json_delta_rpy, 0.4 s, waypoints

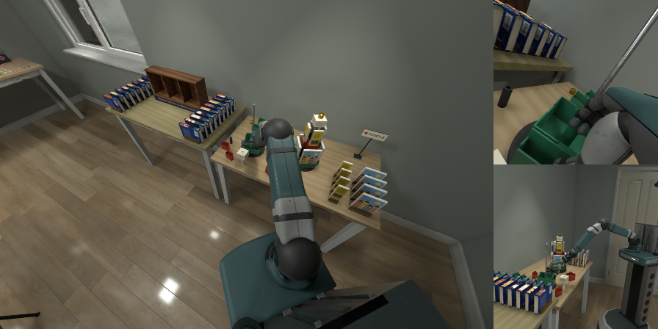R 780 -147 113, 32 11 -94, 86 -45 24, 46, tips 15 16 124, 21 78 126, 4 77 125. Base. Head -19 50. Camera 13 148 873, 60 -21 -77, -32 -95 0

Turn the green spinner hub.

{"arm": {"position": {"x": -2.6, "y": 32.6, "z": 43.5}, "rotation": {"roll": -5.4, "pitch": 13.7, "yaw": 11.1}, "grip": 0.50, "thumb": {"thumb_x": 0.1, "thumb_y": -0.8, "thumb_z": 0.0}, "index": {"index_x": 0.0, "index_y": 0.5, "index_z": 0.0}, "middle": {"middle_x": 0.0, "middle_y": 1.4, "middle_z": 0.1}}, "base": {"forward": -0.2, "left": 0.0, "turn_left": 0.0}, "head": {"pan": -0.1, "tilt": 0.0}}
